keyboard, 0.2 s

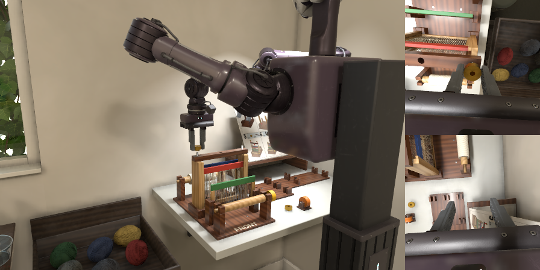R 188 200 1326, -34 94 -9, -49 -9 87, 60. L -18 263 1031, 1 100 0, -88 1 -47, 29. Base. Camera 537, 0 21 98, 100 0 0

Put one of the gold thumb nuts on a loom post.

L> d2 f5 w1 x29
